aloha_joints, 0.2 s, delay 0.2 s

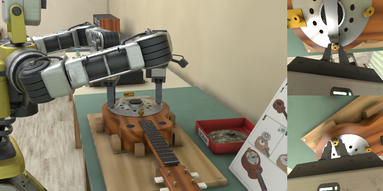R joints 108 30 -104 91 -74 85 93, 474 -119 97, 0 0 -100, -56 -83 0, 23. L joints 98 2 -85 102 -81 93 -114, 313 -72 97, 0 0 -100, -56 -83 0, 23. Torso joints 347. Base. Camera -146 -1092 485, 47 82 -31, 87 -50 0
[1.708, 0.039, -1.484, 1.781, -1.417, 1.632, -1.981, 0.21, 1.892, 0.520, -1.813, 1.583, -1.297, 1.492, 1.616, 0.21, 0.347, 0.000, 0.000, 0.000]

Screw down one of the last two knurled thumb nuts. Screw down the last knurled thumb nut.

[1.749, 0.041, -1.522, 1.781, -1.385, 1.589, -1.256, 0.21, 1.845, 0.530, -1.748, 1.584, -1.337, 1.531, 0.894, 0.21, 0.348, 0.000, 0.000, 0.000]
